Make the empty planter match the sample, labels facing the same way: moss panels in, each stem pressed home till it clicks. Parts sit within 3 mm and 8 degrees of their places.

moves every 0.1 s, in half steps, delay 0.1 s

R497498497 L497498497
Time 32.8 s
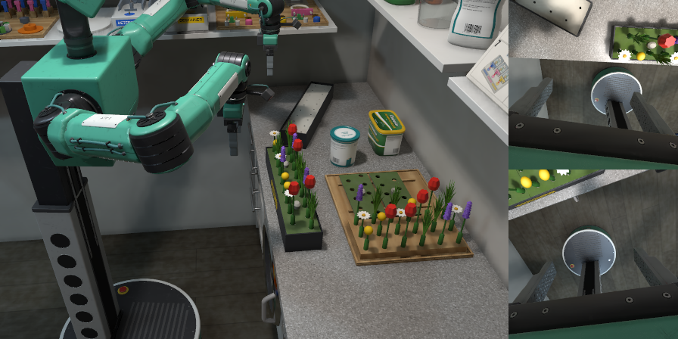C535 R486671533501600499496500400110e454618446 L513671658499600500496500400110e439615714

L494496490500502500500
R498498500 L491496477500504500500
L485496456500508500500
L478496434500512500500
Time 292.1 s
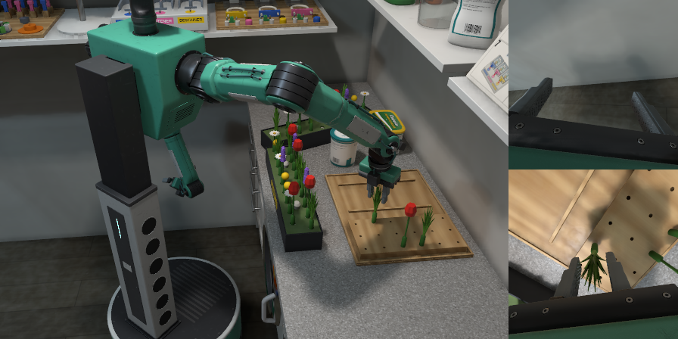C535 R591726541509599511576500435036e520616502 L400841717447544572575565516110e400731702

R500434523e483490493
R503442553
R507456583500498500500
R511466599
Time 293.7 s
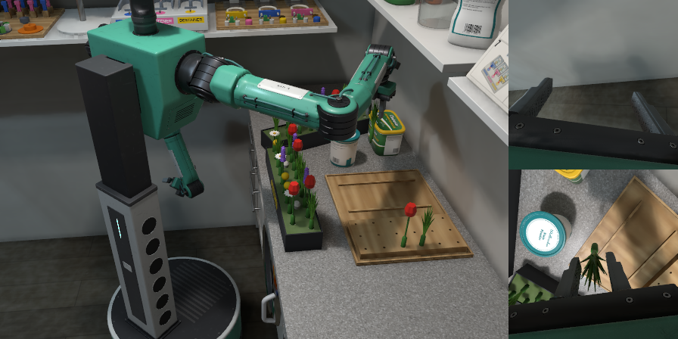C535 R601693617508599511579500438036e552649527 L400841717447544572575565515110e400731702

R510478601500498500500e543558608
R510480603
R512484603501498498500
R514488604501498498500
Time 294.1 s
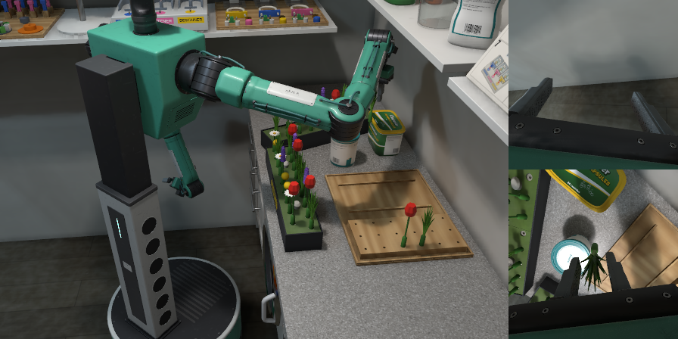C535 R604689637508599511579501439036e561663551 L400841717447544572575565516110e400731702

R514492604
R514496604501498498500
R516498603
R516500603501498498500
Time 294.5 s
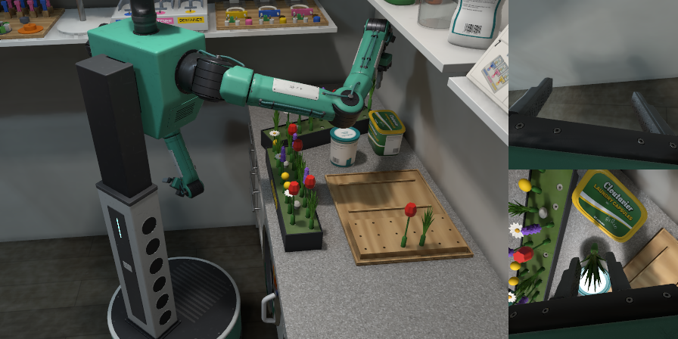C535 R608688663508599511580500441036e565667576 L400841717447544572575565516110e400731702

R516504603
R517510601501498498500
R517518599
R515538590
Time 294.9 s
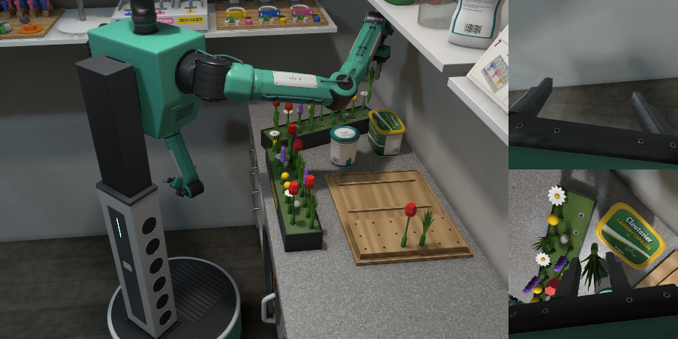C535 R612689683507599511581500441036e564665601 L400841717447544572575565516110e400731702

R512558574
R507566546502498499500
R504564522
R503548505e493512510
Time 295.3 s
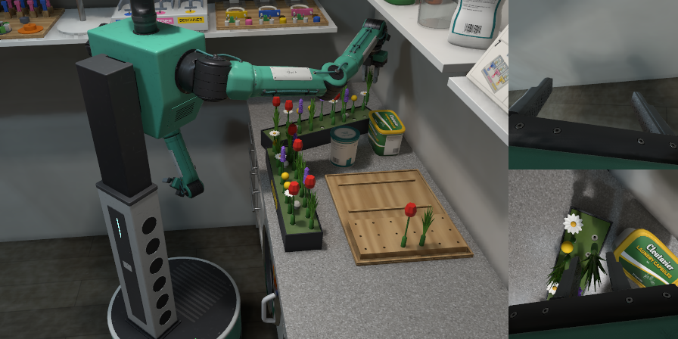C535 R615702700507599511582500442036e559665618 L400841717447545572575565515110e400731702

R499528498501500498500
R497510497
R496502499
hold
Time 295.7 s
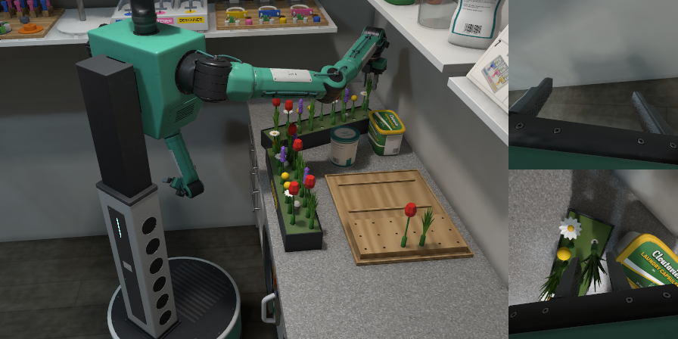C535 R616708701508599512582500442036e559668618 L400841717447544572575565516110e400731702

hold
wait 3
R495496496
hold
hold
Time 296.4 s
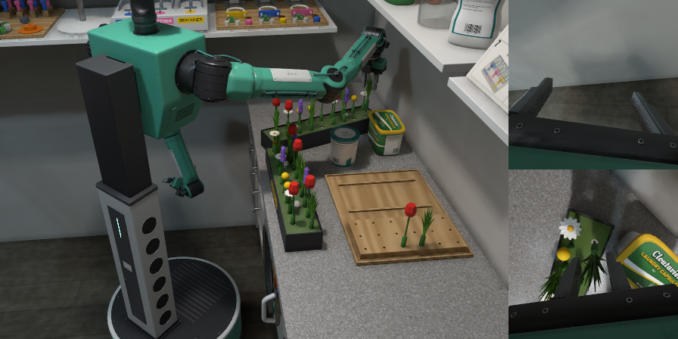C535 R616708701508599512582500442036e559668618 L400841717447544572575565516110e400731702

hold
R494508498
R492520498
R494522498
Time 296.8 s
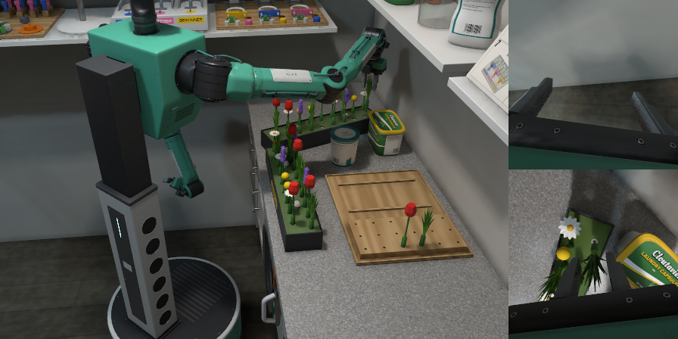C535 R616708701508599512582500442036e559668618 L400841717447544572575565516110e400731702

R496516499
R494514498
R494514498
R496512499
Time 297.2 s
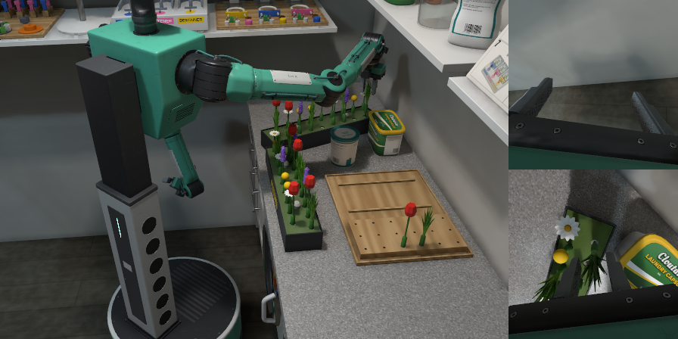C535 R615713700508599512582500442036e558671617 L400841717447544572575565516110e400731702

R496510499
hold
hold
hold
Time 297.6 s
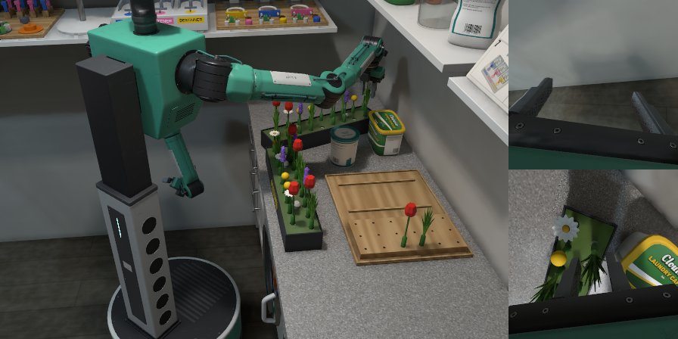C535 R615716700508599512582500442036e558672617 L400841717447544572575565516110e400731702

R496508499
R496518499
R496522499
R496520499
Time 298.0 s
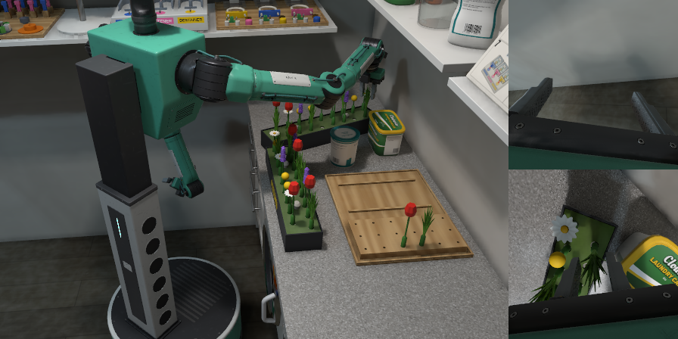C535 R615718700508599512582500442036e558673617 L400841717447544572575565516110e400731702

R496520499
hold
hold
R496506499
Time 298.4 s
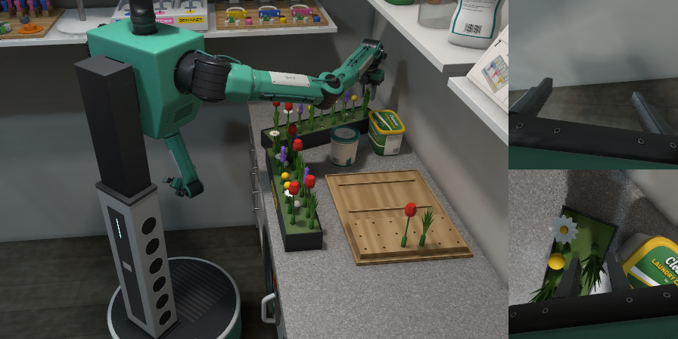C535 R615719701509599512582500442036e557673618 L400841717447544572575564516110e400731702

R496494499
R496490499
hold
hold
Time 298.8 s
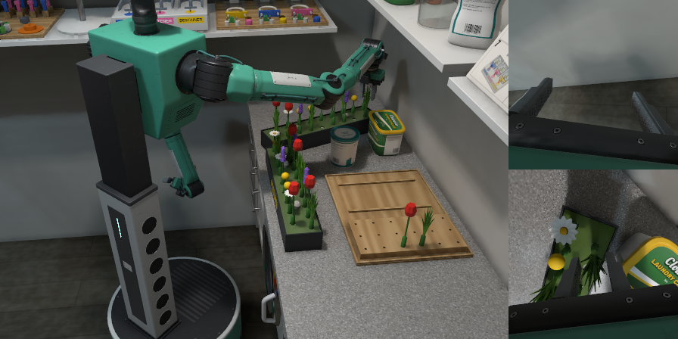C535 R615719701508599511582500442036e557673618 L401841717447544572575565515110e400731702

R495490496501500498511
hold
hold
hold
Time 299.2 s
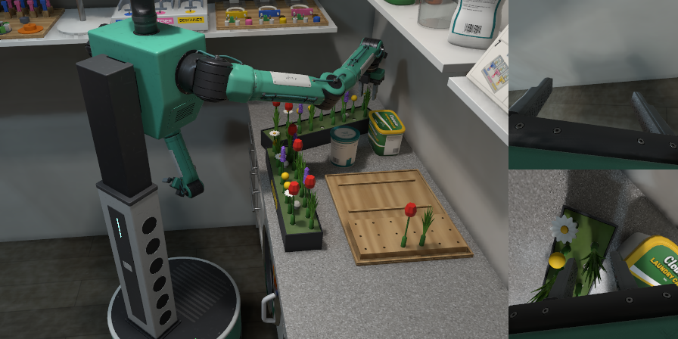C535 R615718700508599512582500442047e558673617 L400841717447544572575565516110e400731703

R498498501
R498486501
R496468499
R496444499
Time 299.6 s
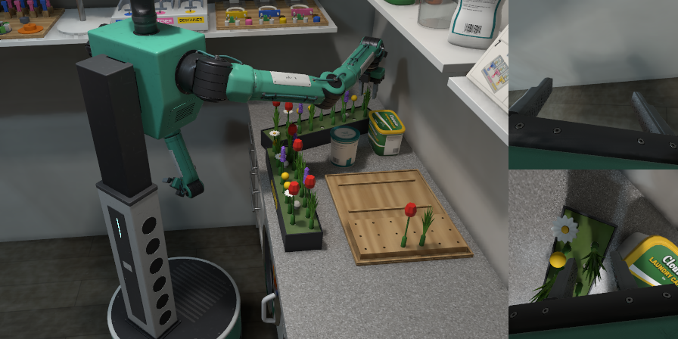C535 R615716701508599511582500442047e558672617 L400841717447544572575565515110e400731702

R497426495
R497420476500502500500
R494432450499506502500e520478460
R493458423499508502500
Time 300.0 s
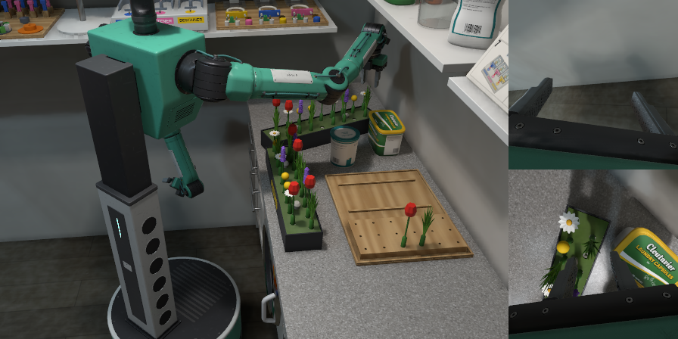C535 R615703698509599512581500442047e560668615 L400841717447544572575565515110e400731702

R495484403498508501500
R494498390498510501500
R494500392499510504500
R492498391499510504500
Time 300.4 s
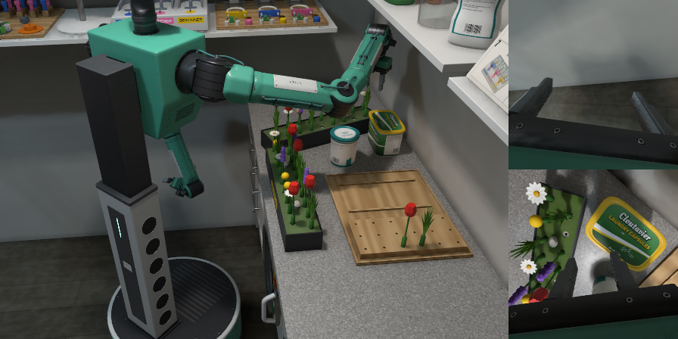C535 R614698675508599510577500436047e564669595 L400841717447544572575565516110e400731702

R491498393498510501500
R491498393498510501500
R494498392497510503500e493490404
R494498392497510503500e490480405
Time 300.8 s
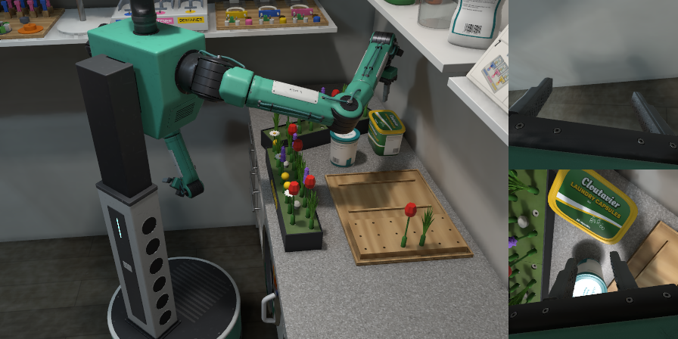C535 R613698652508599508572500430047e564671573 L400841717447544572575565516110e400731702

R493498394497510503500
R494498392499512502500
R493498394499510502500
R492496391498510501500
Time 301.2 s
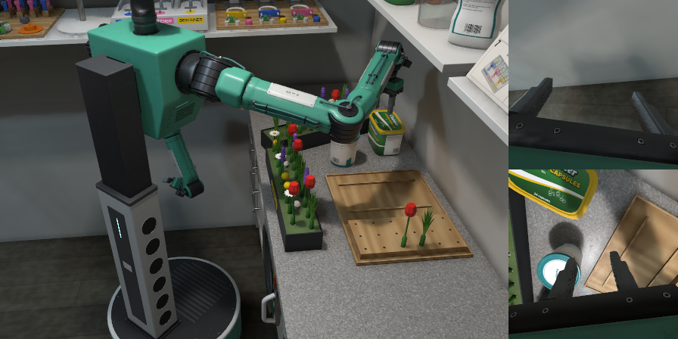C535 R612698628507600507566500425047e561665551 L400841717447544572575565516110e400731702

R491496393497510503500
R493496396497510503500
R493496394498510501496
R492496391499510502500
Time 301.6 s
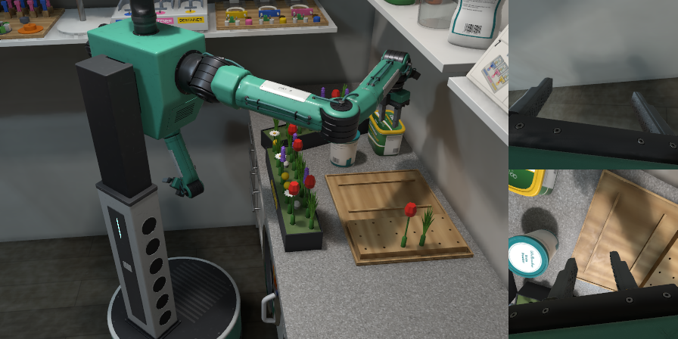C535 R611698605506600504560500420047e554653531 L400841717447544572575565516110e400731702

R491496393499510502500
R493496396499510502500e454428451
R493496396499510502500
R493496394499510502500
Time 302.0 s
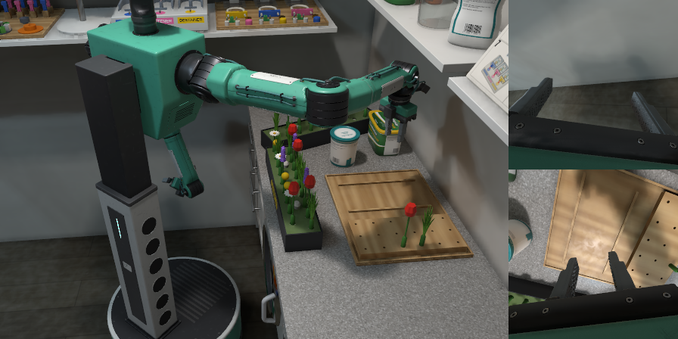C535 R610698581505600504553501415043e543634516 L400841717447544572575565516110e400731702

R492496391497510503500
R493496394497510503500
R493496394498510501500
R493496396499510502500
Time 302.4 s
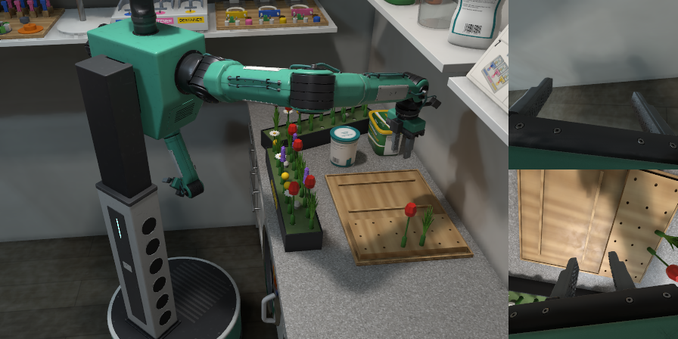C535 R609698560503600502547501412043e532622509 L400841717447544572575565516110e400731702

R491496393499510502500
R493496396498510501500
R493496394498510501500
R492502398498510501500
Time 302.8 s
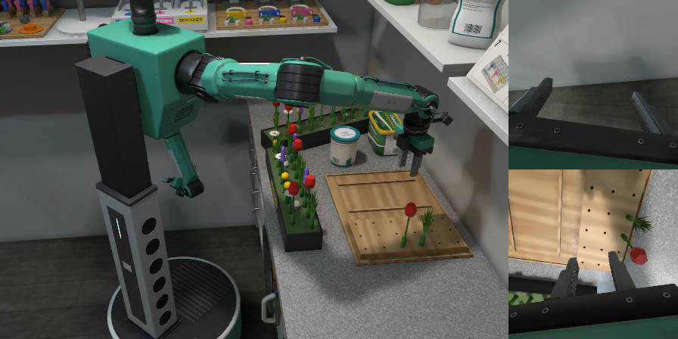C535 R608698534502600501539501408043e524615505 L400841717447544572575565516110e400731702

R492510404498510501500
R495528426
R495542453499504502500
R495538480
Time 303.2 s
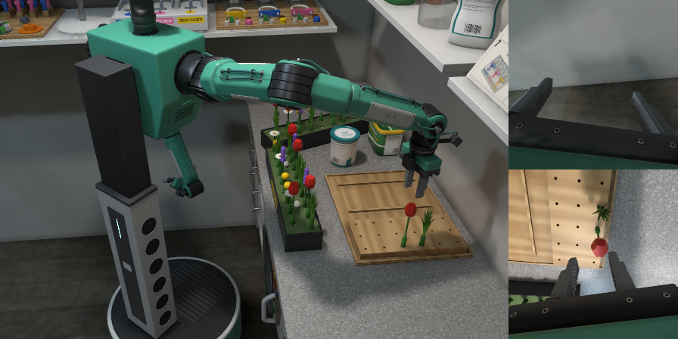C535 R607703516500600501534501406043e521615503 L400841717447544572575565516110e400731702

R495524494
hold
R496500501
hold
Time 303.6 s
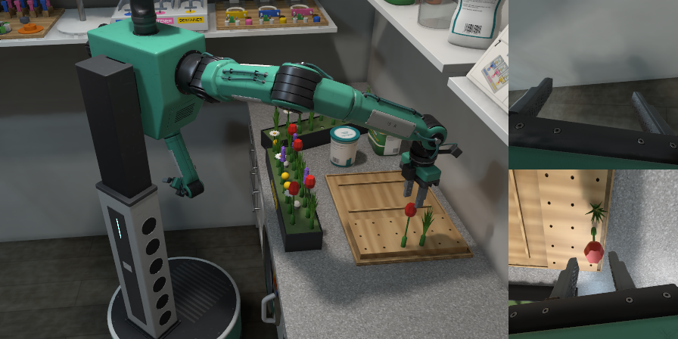C535 R607708514500600501533501406043e522617503 L400841717447544572575565516110e400731702

hold
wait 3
R498498501
hold
hold
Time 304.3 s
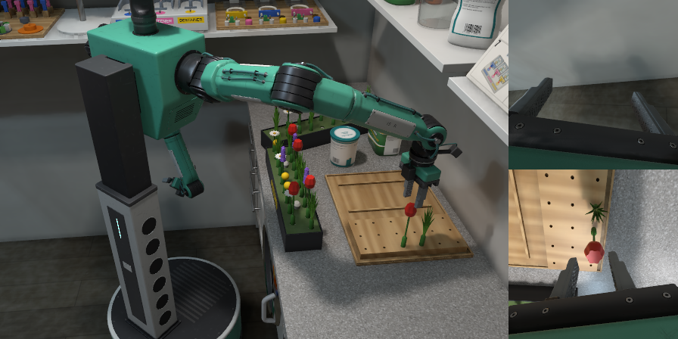C535 R607708514500600500533500406043e522617503 L400841717447544572575565516110e400731702

hold
R496510499
R496524499
R496536499
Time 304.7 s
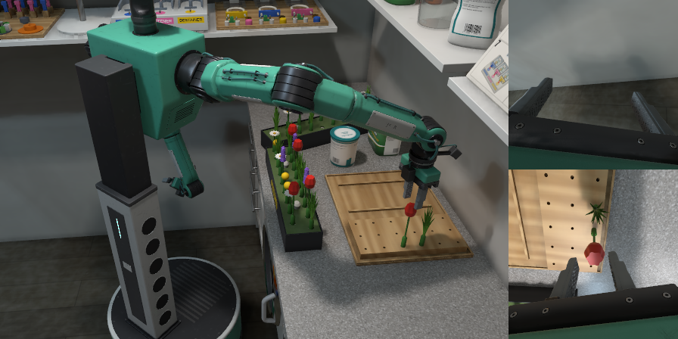C535 R607710514500600500533500406043e523618503 L400841717447544572575565516110e400731702

R496542499
R494536498
R497524497
hold
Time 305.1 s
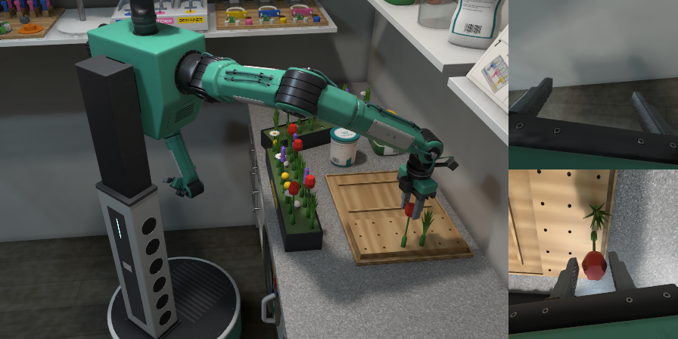C535 R607719514500600500533501406043e525621504 L400841717447544572575565515110e400731702

R496500501
R496498501499500498460
R496498499498500499460
R496496499500500500465
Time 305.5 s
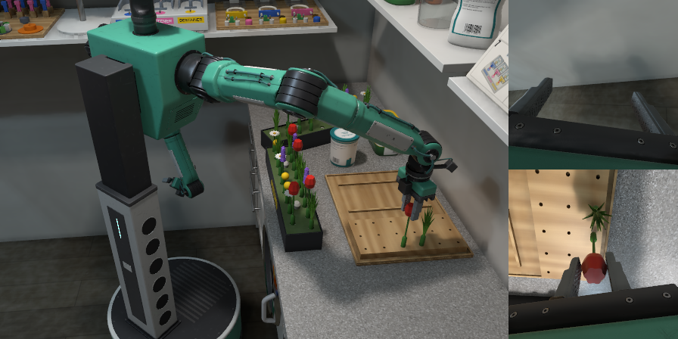C535 R607720514500600500533500406031e525621504 L400841717447544572575565516110e400731702

hold
hold
R496484499
R498468501
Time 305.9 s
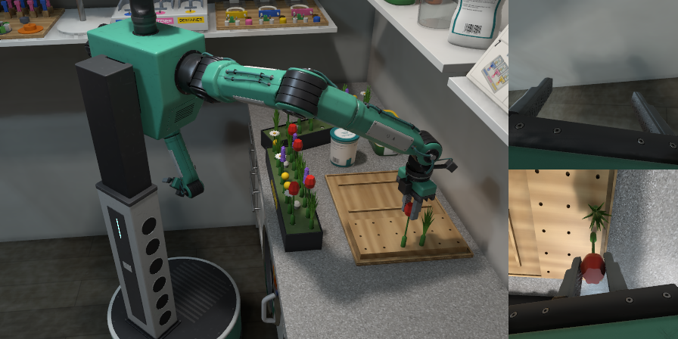C535 R607720514500600500533500406030e525621504 L400841717447544572575565516110e400731702

R497448512
R496436528
R496452563500502500500
R495476594
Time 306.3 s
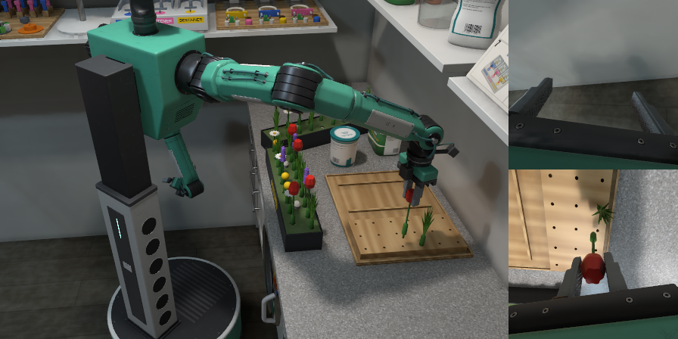C535 R607709518501600500533500406030e523617503 L400841717447544572575565516110e400731702

R495492609500502500500
R495492609502504501500
R494492607502504501500
R492490606
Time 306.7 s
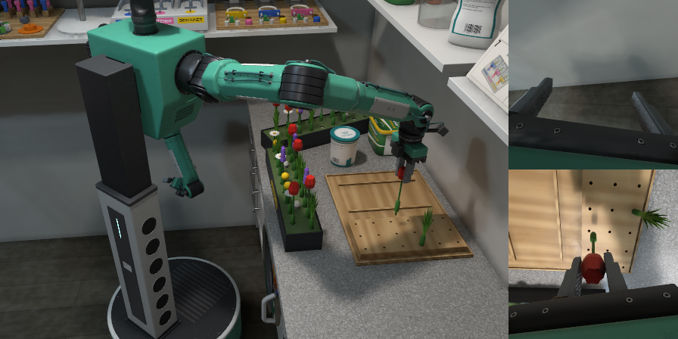C535 R607706542500600500531500405030e527617506 L400841717447544572575565515110e400731702

R494490607500502500500
R495490609500504500500
R494492607
R494492607501502498500
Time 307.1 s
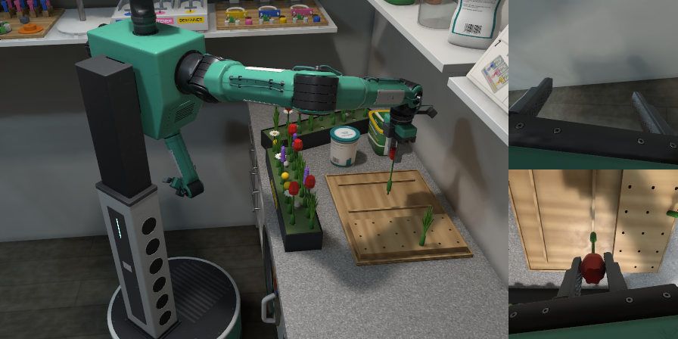C535 R606705566500600500529500404030e534623511 L400841717447544572575565516110e400731702

R495490605501504498500
R494490607502504501500
R493490608
R493492608500502500500
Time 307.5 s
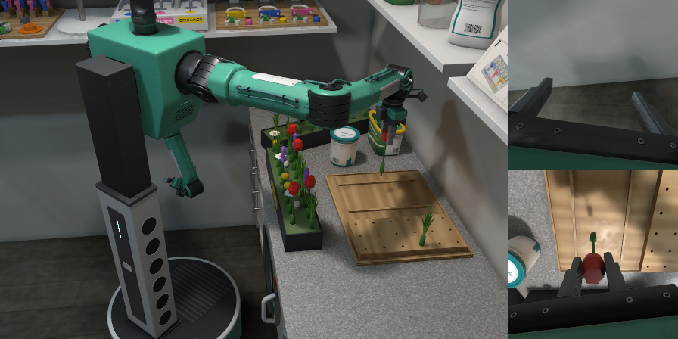C535 R606703587500600500527500404030e544637518 L400841717447544572575565516110e400731702

R495492609500504500500
R495490609
R493490608501502498500e542574593
R493490608501504498500e537556596
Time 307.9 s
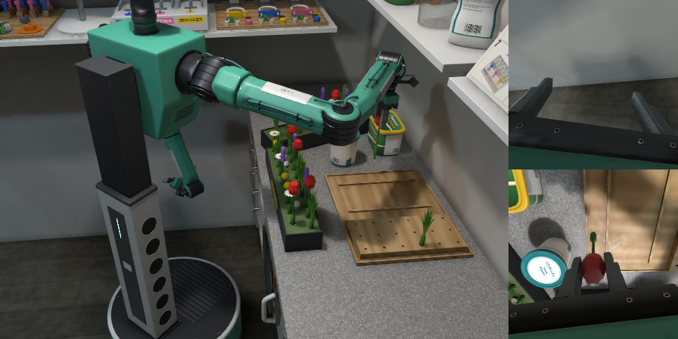C535 R605701614500600500524500403030e555657534 L400841717447544572575565515110e400731702

R493490608e532550603
R494490607500502500500e527542608
R493492608500502500500
R493492608501504498500
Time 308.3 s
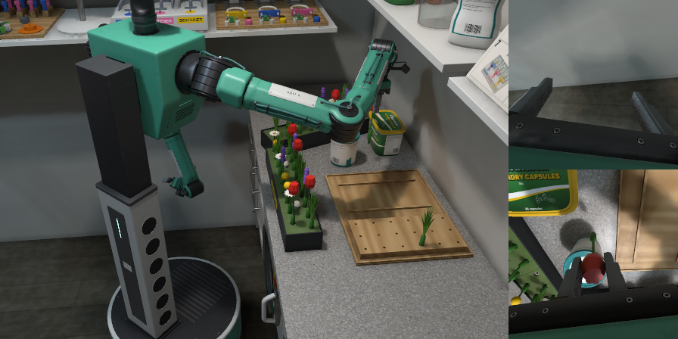C535 R605699638499600500522500402030e562668556 L400841717447544572575565516110e400731702

R493492608e515500604
R494488607501502498500e512486601
R494488607501502498500
R492490606500504500500
